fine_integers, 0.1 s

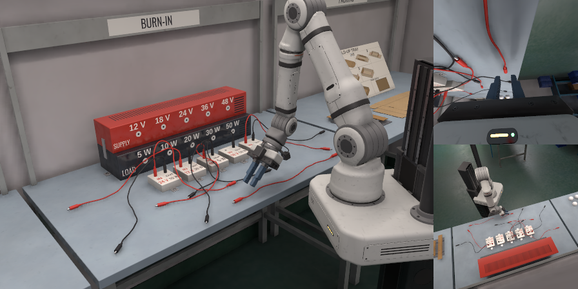R 338 -181 58, 59 37 -72, -54 84 -1, 23. Base. Camera 547 1020 708, -8 -92 -39, -99 10 -4
33764,-18079,5834,-6803,22913,2641,2275,0,0,0

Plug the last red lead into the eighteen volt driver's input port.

34778,-17517,5169,-6839,22918,2709,2275,25,-2,1
